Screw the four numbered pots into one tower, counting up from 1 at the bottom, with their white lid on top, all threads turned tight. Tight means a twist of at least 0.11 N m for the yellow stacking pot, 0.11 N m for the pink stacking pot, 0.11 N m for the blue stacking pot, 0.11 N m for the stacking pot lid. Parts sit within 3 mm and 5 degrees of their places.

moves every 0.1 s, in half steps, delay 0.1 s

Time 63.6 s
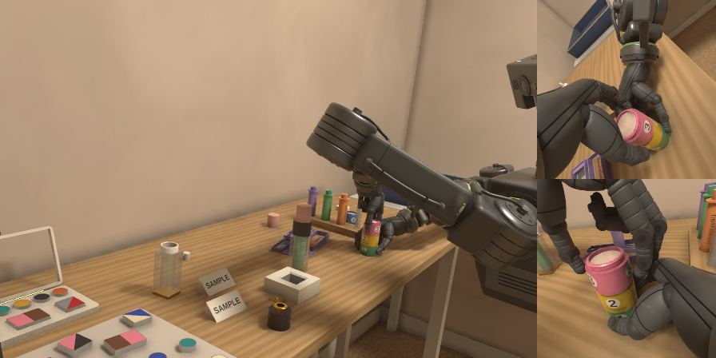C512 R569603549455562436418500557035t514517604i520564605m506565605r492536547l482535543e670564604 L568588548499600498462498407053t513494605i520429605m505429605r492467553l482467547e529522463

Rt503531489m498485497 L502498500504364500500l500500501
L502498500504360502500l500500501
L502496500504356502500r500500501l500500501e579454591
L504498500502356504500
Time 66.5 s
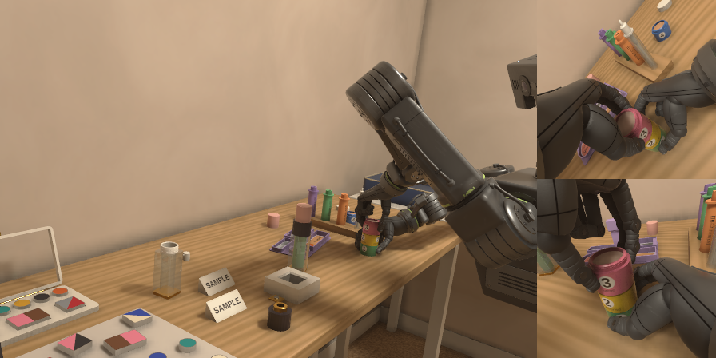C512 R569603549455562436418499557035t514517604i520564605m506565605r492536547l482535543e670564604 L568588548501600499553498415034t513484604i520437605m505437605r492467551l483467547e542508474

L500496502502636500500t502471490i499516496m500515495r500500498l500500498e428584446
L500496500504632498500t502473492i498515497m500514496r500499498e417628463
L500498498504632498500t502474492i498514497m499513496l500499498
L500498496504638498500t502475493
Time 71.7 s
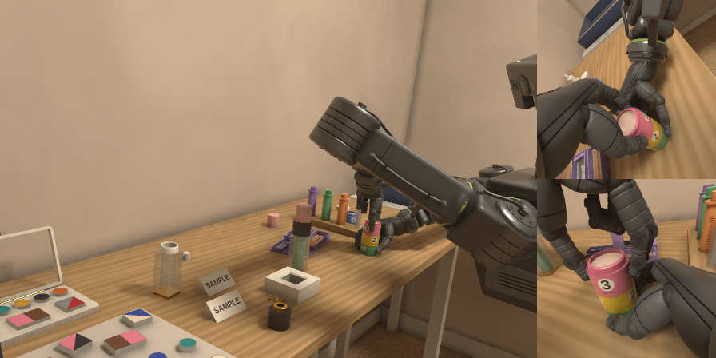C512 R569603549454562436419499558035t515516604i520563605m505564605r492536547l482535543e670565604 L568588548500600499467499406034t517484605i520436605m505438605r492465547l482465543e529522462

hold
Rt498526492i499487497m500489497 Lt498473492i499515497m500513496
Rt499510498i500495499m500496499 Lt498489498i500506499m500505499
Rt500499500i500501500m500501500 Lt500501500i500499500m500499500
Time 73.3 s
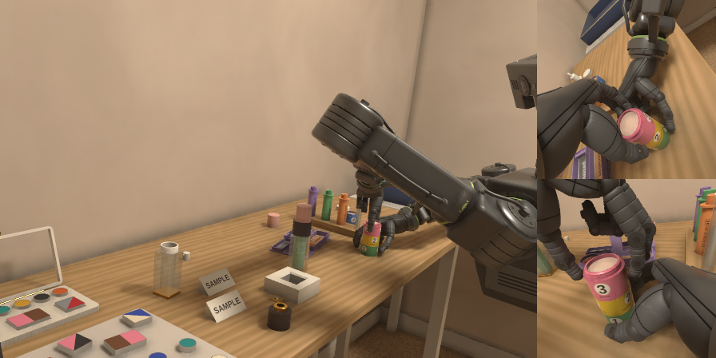C512 R570601551454562436418499558052t513508604i520570605m505576606r492534553l481533548e672563604 L568587548500600499469499405050t513492605i520430606m505429606r492466553l482467547e530521462

R548406558520484487500t500496500i500504500r500500502l501500501 L498444498495474478500t500504500i500496500m500496500l500500501
R546388548525480485500 L496436498495468472500l500500501
R539374539527478485500l501500501e547396472 L494432494495466468500r500500501l500500501e503490472
R535370535529476485500e535420473 L488430490497464466500l500500501
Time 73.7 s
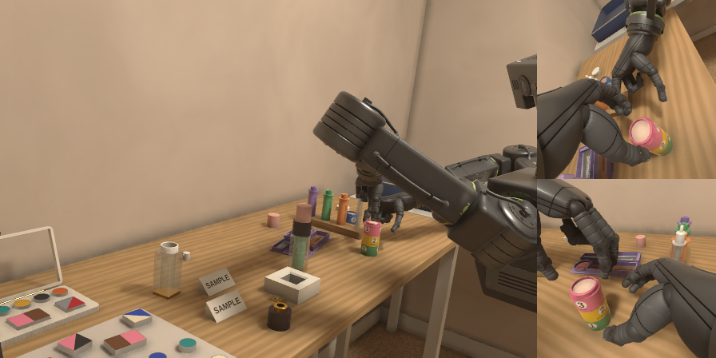C512 R578588561462570439414499552058t513504604i520575605m505575606r492534555l482533549e683547601 L568579548510599498480500402057t513496605i520426606m505425606r492466555l482467548e530520459

R524378547529474485500 L475440481499462466500l500500501
R512392566530472487500l500499501 L463456467501462466500
R493420586532472487500 L450478458501464466500
R476446603532472489500 L444498452503464466500
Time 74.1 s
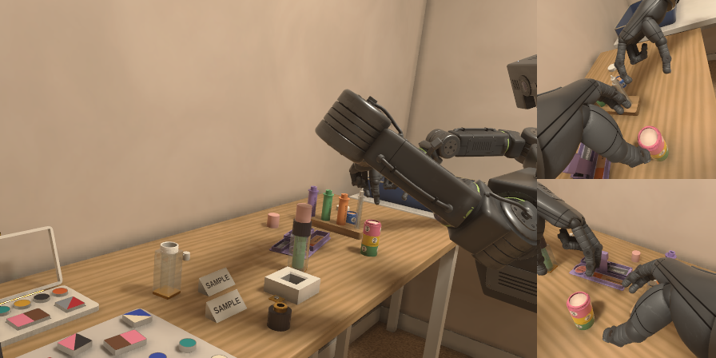C512 R582569569476582448408499540059t513504604i520575605m505575606r492534556l482533550e688536598 L565569546529596501501501400059t513496605i520425606m505425606r492466556l482467549e529520451

R460470613532474489500 L446520454505464466500
R454486618534476491500e428484509 L452538458507464468500e491544426
R452504620534476493500e424490507 L465554467509464468500
R452520618536476495500e422496507 L475562475509462470500
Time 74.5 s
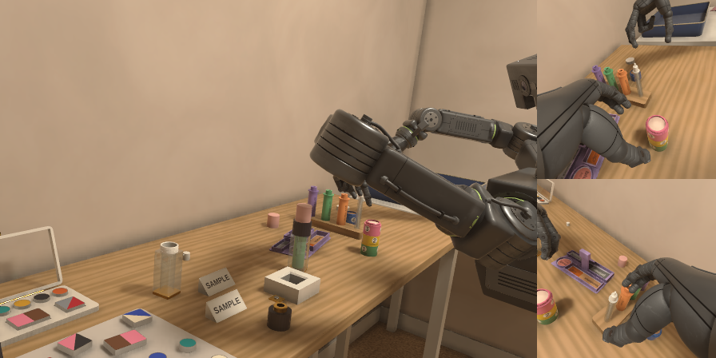C512 R578562587489591461403499526059t513504604i520575605m505575606r492534556l482532550e680533599 L557570539546588511522501402059t513496605i520425606m505425606r492466556l482467549e527527438

R458546606536476495500 L487566482511462470500e493542462
R463572589536476495500 L494564488513462470500e491548470
R474594563536478497500 L500558492515464469500e487564470
R483604539536478499500 L502550494517464471500e487576472
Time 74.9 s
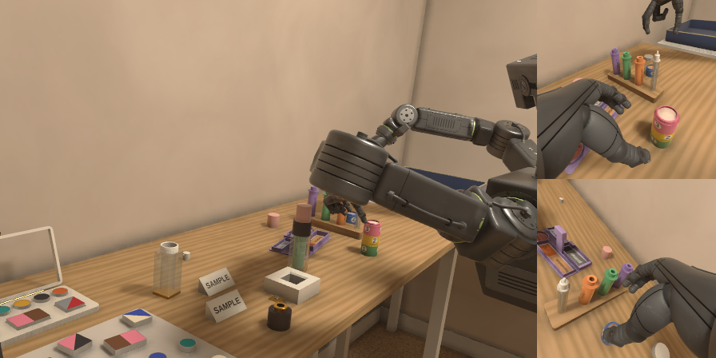C512 R571568606496597477401499511059t513504604i520575605m505575606r492534556l482532550e668534600 L554580536557578527542501409059t513496605i520425606m505425606r492466556l482467549e526533430

R493596516534478499500 L502540494517468473500
R498580504530480501500 L502532494515470477500
R502552498520486501500 L502522496512480486500
L502512498506488492500
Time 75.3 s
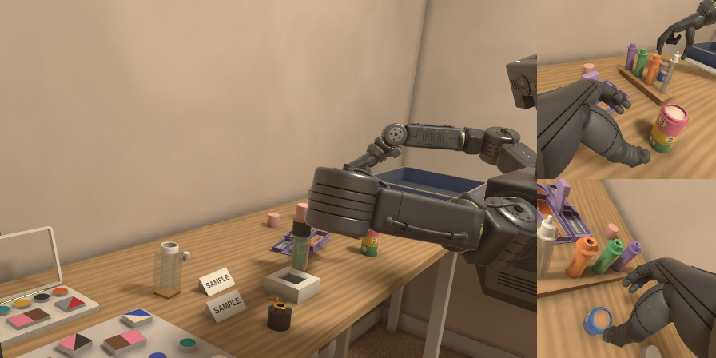C512 R568584611499600495400499499059t513504604i520575605m505575606r492534556l482532550e665539602 L554588536561565545559501419059t513496605i520425606m505425606r492466556l482467549e524545426

R502508498504498500500
hold
hold
hold
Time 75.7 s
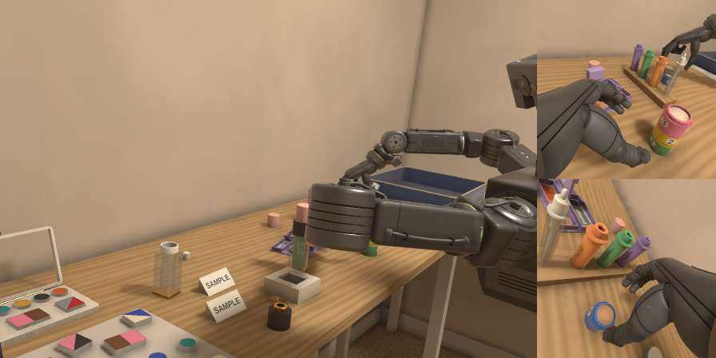C512 R568587611499600500400499496059t513504604i520575605m505575606r492534556l482532550e665540602 L554589536561562550563500422059t513496605i520425606m505425606r492466556l482467549e524549424

hold
hold
L502498500
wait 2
R502520502 L522516513
R502540504500500498500t500503500i500498500m500497499 L543536531t500499500i500502500m500503500l501501501
R502558504t500504500i500499500m500498499 L562554546t500496500i500504500m500504500
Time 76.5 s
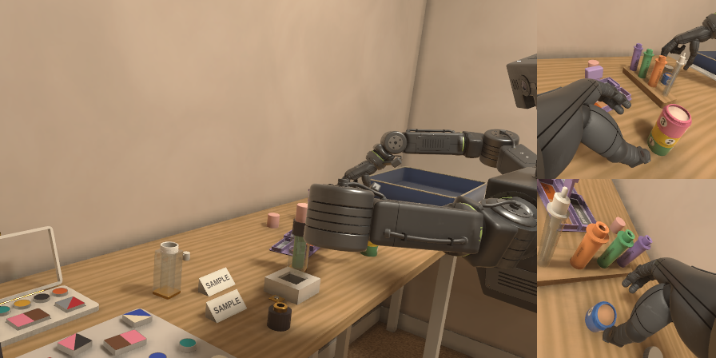C512 R568589611499600500400499496059t513504604i520575605m505575606r492534556l482532550e665540602 L555590537561562549563500422059t513496605i520425606m505425606r492466556l482467549e524549425

R502564504t501515499i500493500m500493499r500500498l500501499 L568562554
R502558502500502500500t500502500i500497500m500498500r500499500l500501500 L564554548502498498500t500499500i500499500m500500499
R504546500t500512499i500493500m500493500r500500499l500500499e494514502 L553544538t500492500i500503500m500505499r500500499l500500499
R502528498t499495500i500501500m500501500r500500501l500500501 L533526523t500499500i500501500m500501500r500501500l500499500
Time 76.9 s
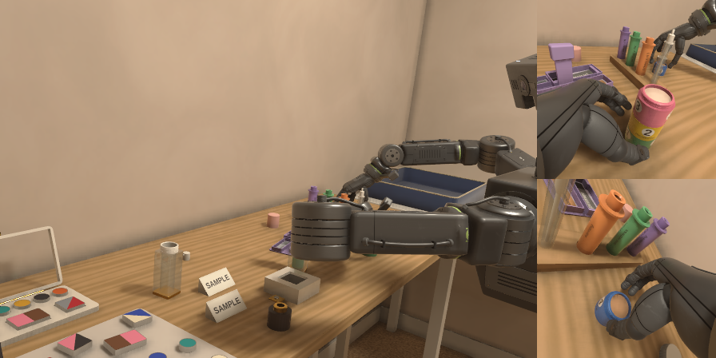C512 R568599612500600500400500496045t513512604i520570605m505570605r492533555l482533550e664544603 L565600545561562549563500422053t513493605i520428606m505428605r492466556l482468550e520559438

Ri500501500 Lt500493500i500504500m500504500r500500499l500500499
Rm500503500 Lt500502500i500499500m500499501r500500501l500500501
Rt500503500i500497500m500497500 L502500500t500499500i500502500m500502500r500499500
R502498498t500506500i500495500m500495500 Lt500496500i500504500m500505500r500500501
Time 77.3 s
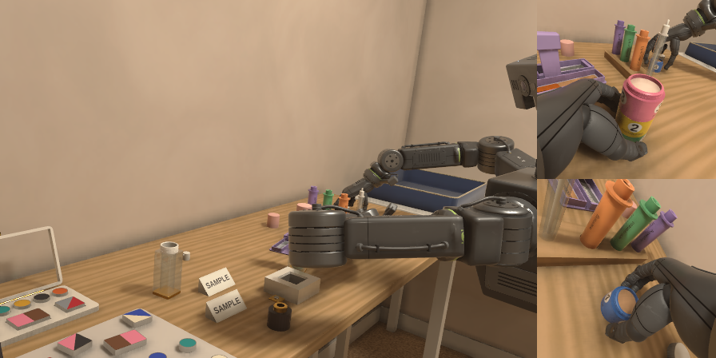C512 R569602612500600500400500497049t512509604i520570605m505570605r492534556l482533550e664545603 L568602548561561550563500423046t513489605i520430606m505431606r492466556l482467550e520564443

Lt500496500
Rt500504500i500495500m500495500 Lt500496500i500505500m501505500
Rt500504500i500495500m500496500 Lt500501500i500505500m501500500
Rt500499500i500499500m500498500 Li500506500r500500499
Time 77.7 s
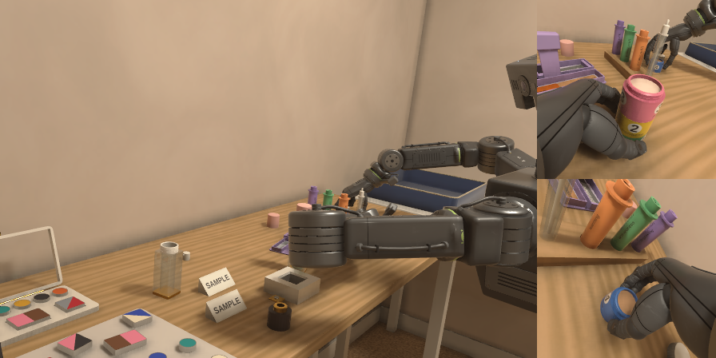C512 R569601612500600500400500497038t512514604i520565606m505565605r492534556l482533550e664545603 L568602548561561550563500423039t513487605i520435606m505435606r492466556l482467551e520564443

Rt501512498i499495499m500496499r500500499l500500499 Lt500499500i500501500m500501500l500500499
Rt502525494i499489498m500490497r500500497l501500498 Lt501485497i499506498m499507498r500500498
Rt504535488i498483496m499485495 Lt502472492i499511497m499513496r500500497l501500498
Rt503532489l501500498 Lt503465488i498517495m499517494l501500498
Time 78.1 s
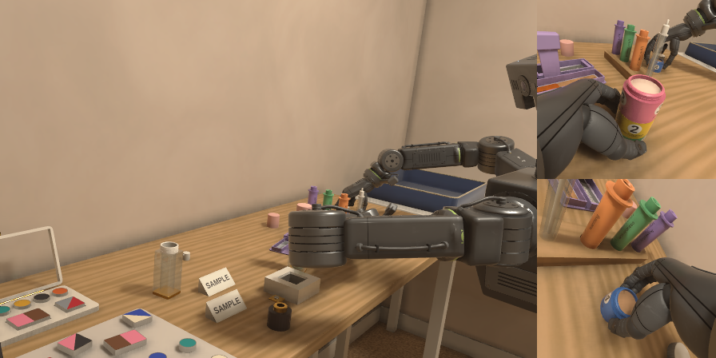C512 R569601612500600500400500497035t512516604i520564605m505564605r492534554l482533549e664545603 L568602548561561550563500423036t513486605i520437605m505436605r492466555l482467550e520564443

Rt504533488i498481495m500483494r500500498l500500498 Lr500500498l501500498
Rr500500498 Li498518495m500518494r500500498l501500498
Rr500500498l500500498 Lr500500498l500500498
Lr500500498l500500498
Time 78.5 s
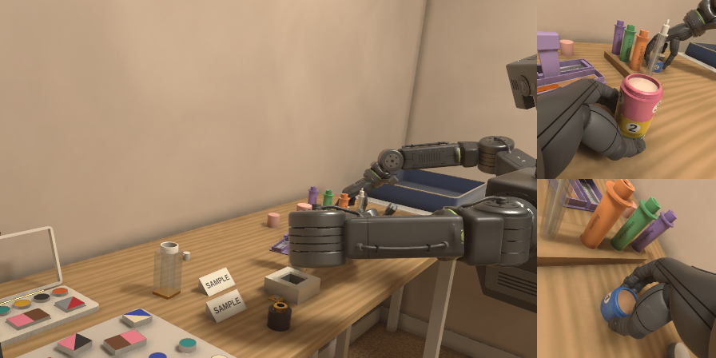C512 R569601612500600500400500497034t513517604i520564605m506563605r492533551l482533547e664545603 L568602548561561550563500423035t513484604i520438605m505437605r492466552l483467547e520564443

Rt503533488r500500498l501501498
Lt503467488r500500498l500500498
hold
R500486498500494500500r500501498l500500498 L502500498
R500466498500484500500 L502504498r500499498l500499499
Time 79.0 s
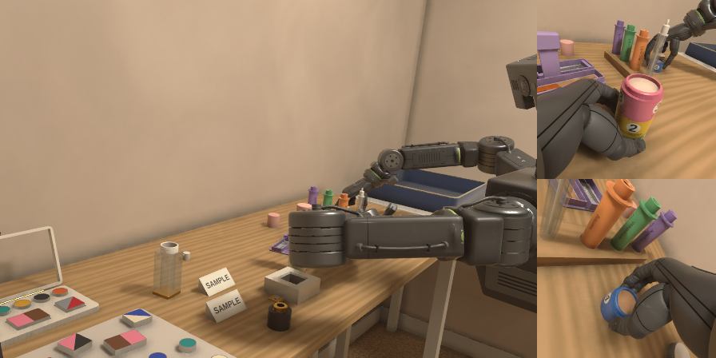C512 R569601612500600500400500497034t512517604i520564605m506563605r492533549l483534545e664545603 L568602548561561550563500423035t513484604i520438605m505437605r492467549l482467545e520564443

R500438498500472500500
R502410500500462500500 L500504498
R502390498500456500500e480480495
R500376498500452500500t504533488r499501499l500501500e470472491 Lt502467488r499499499l500499499
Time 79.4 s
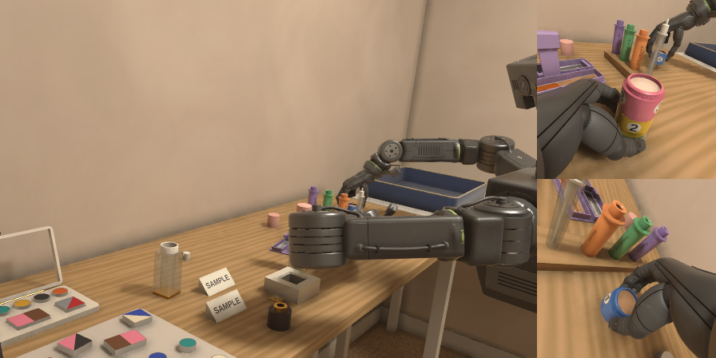C512 R569594612500600500401500484034t512517604i520564605m506563605r492534548l482534543e663544603 L569603548561561550563500423035t513484604i520438605m506437605r492466548l482466544e520565443

R500368494500452500500e460464487
R500366488500452500500e453460484
R501374470500452500500e453458482
R502384446500452500500e459450477
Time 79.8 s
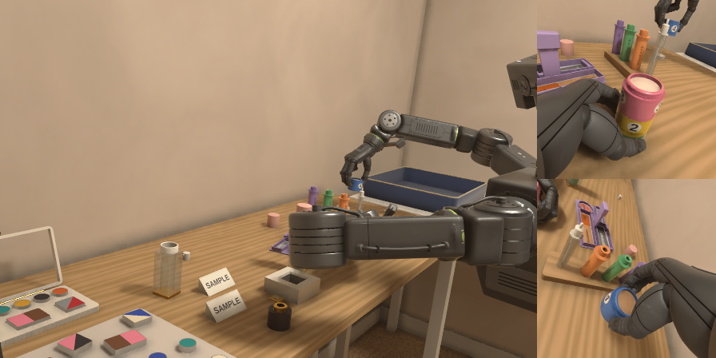C512 R569573612500600500409500458034t512517604i520564605m506563605r491535547l482535543e658539601 L568603548561561550563500423035t514484604i520438605m506437605r491465547l482465543e520565443

R501406418500452500500e469450477
R502434394500452500500e481458481
R502460378498452500500
R503482370498452500500
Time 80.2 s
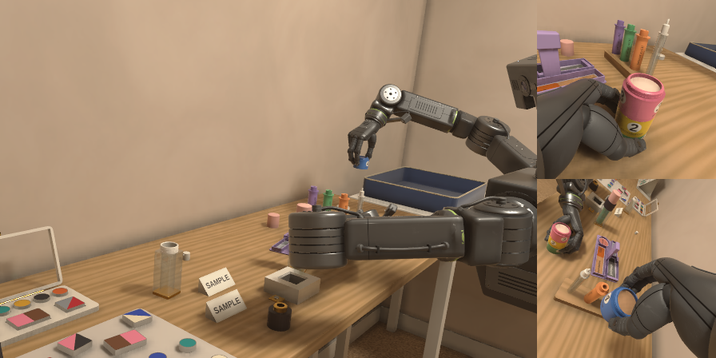C512 R569556601500600501424500435034t512517604i520564605m506563605r491535547l482535543e653531598 L568603548561561550563500423035t514484604i520438605m506437605r491465547l482465543e520565443

R501492368498452500500
R503500364500452498500
R503504364500454498500e468490487
R503508364498454498500e461492485
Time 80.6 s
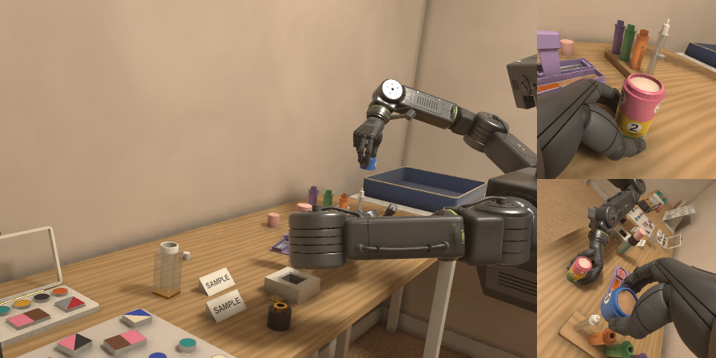C512 R569554580500600500444500417034t512517604i520564605m506563605r491535547l482535543e650529596 L568603548561561550563500423035t514484604i520438605m506437605r491465547l482465543e520565443

R501522370498454500500e457498485
R502544380498452500500e452514490
R502570400498452500500e452528494
R503588426498452500500e452540498
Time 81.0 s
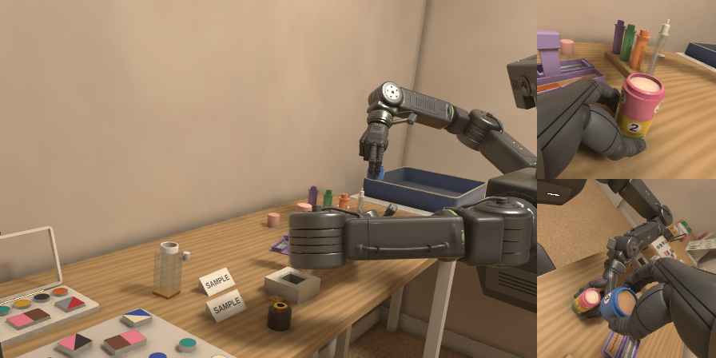C512 R569557558500600501468501405034t512517604i520564605m506563605r491535547l482535543e644528594 L568603547561561550563500423035t514484604i520438605m506437605r491465547l482465543e520565443

R502590454498456500500
R503580476498460500500t505533487r500501500 Lt501467488r500499500
R502560490500470500500
R502534496500480500500
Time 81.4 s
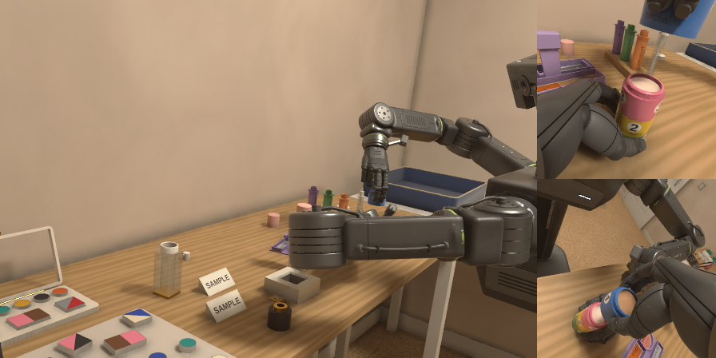C512 R569571549500600500494500400034t512517604i520564605m506563605r491535547l482535543e637535594 L568603548561561550563500423035t514484604i520438605m506437605r491465547l482465543e520565443

R502514498
hold
hold
hold
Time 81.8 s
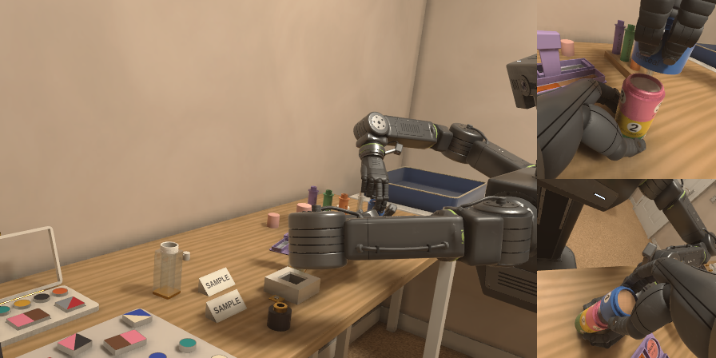C512 R569575548500600500502500400034t513517604i520564605m506563605r491536547l482535543e635538594 L568603548561561550563500423035t513484604i520438605m506437605r491464547l482465543e520565443

hold
hold
hold
R502500502
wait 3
R498512500500504500500
R496526500500508500500
R496532500500512500500
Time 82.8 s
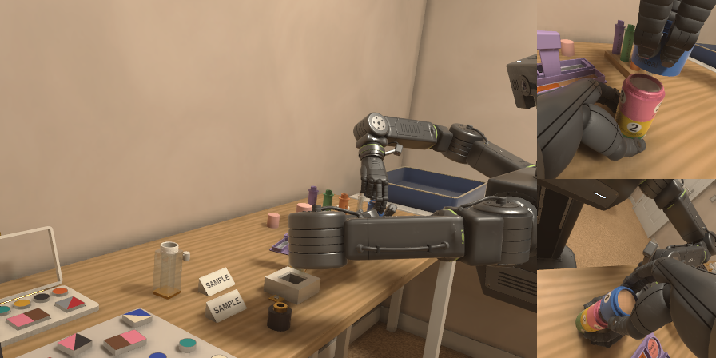C512 R569576548500600500501500400034t513517604i520564605m506563605r491536547l482535543e635538594 L568603547561561550563500423035t513484604i520438605m506437605r491464547l482465543e520565443

R500528500500516502500e508506506
R502518498500532502500e524494509 Lt500467488
R504508498500552502500e540484513
R504502498500584500500e561466514
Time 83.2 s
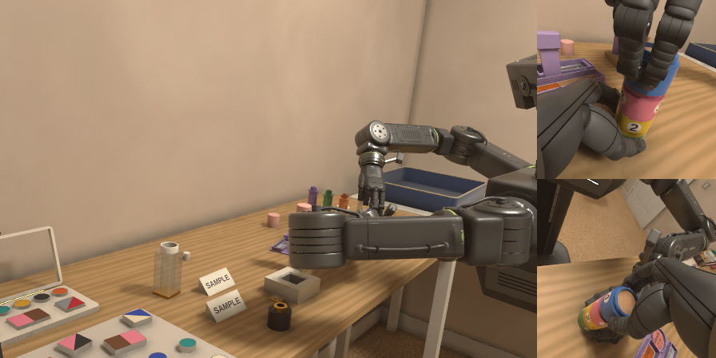C512 R568581548500600500489500401034t513517604i521564605m506563605r491536547l482535543e637539595 L568603548561561550563500423035t513484604i520438605m506437605r491464547l482465543e520565443

R504500498500612500500
R504500500500630500500
R504500500500636502500e567388470
R502500502498636502500
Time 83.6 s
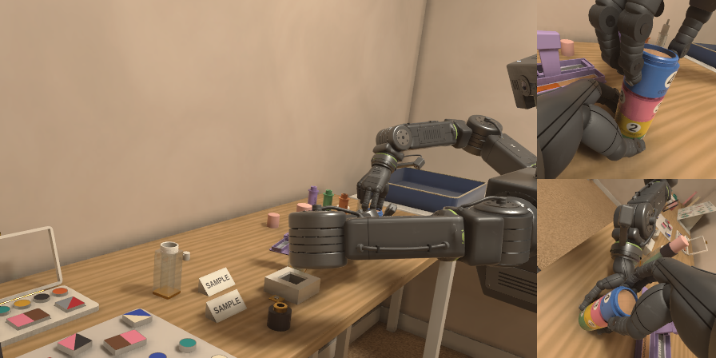C512 R568581548501600501433501425034t513517604i521564605m506563605r491536547l482535543e647532597 L568603548561561550563500423034t513484604i520438605m506437605r491464547l482465543e520564443

R502498502498632502500
R502500502498630502500e494356386
R502500500500628502500t502533488m499484495e473402405
R502500498500632502500
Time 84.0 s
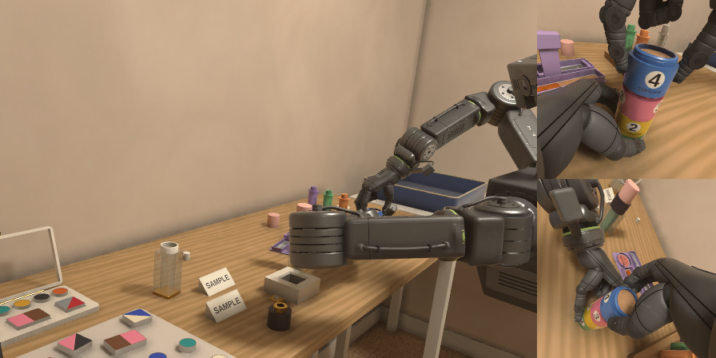C512 R569581548501600500400501490034t514517604i521564605m506563605r491536547l482535543e653508584 L568603548561561550563500423034t513484604i520438605m506436605r491464547l482465543e520564443

R502500498500636502500
R502500496502640502500e417472423
R500500496502642502500e407492429
R500500494502642502500
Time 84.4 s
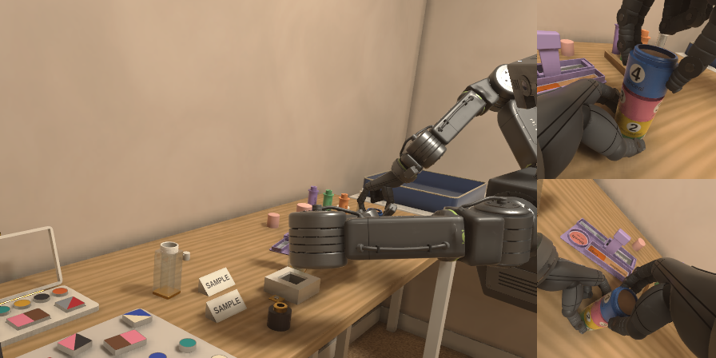C512 R569581548501600500421501562034t513517604i521563605m505563605r491536547l482535543e644498570 L568603548561561550563500423034t513484604i520438605m506437605r491464547l482465543e520564443

R502500492502642500500t503532489i498483496e408494399
R502500492502642500500t502516496i499492498m500492498e413506409
R500500494500642500500t501500500i500501500m500499500e420506401
R500502496500626500500t501499500m500501500e434508400
